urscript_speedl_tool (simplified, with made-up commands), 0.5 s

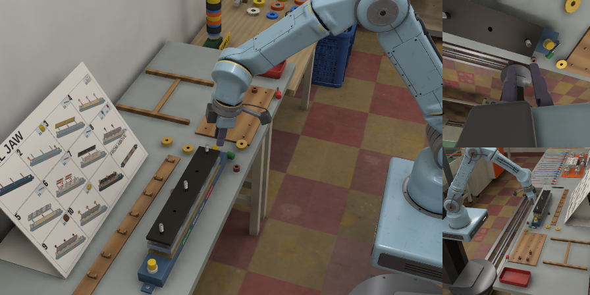R -6 858 1009, -17 99 -2, -15 0 99, 21. Base. Camera 1003, 0 66 75, 100 0 0

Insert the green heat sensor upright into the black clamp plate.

speedl(in_tool([-0.055, 0.080, 0.049, -0.14, 0.11, 0.71]), a=5)
rq_move(182)
set_base([0.000, 0.000, 0.000])
